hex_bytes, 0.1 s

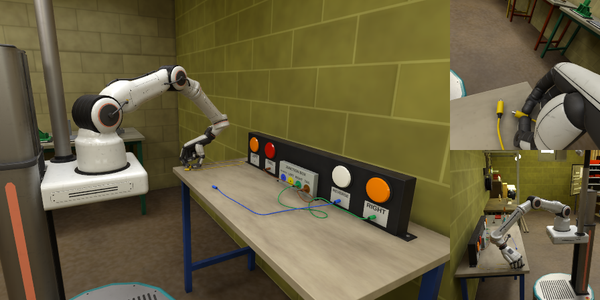R -179 454 1413, -10 96 -27, -94 0 33, 0, tips 24 53 154, 26 78 156, 9 64 89, -14 60 80, -31 59 72. Base. Camera 452, 0 24 97, 100 -1 0

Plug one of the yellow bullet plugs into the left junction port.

82F7EA77F7F0804835FFF7FB7F48077FB8128068008008007FA80C7F6800800800800800800
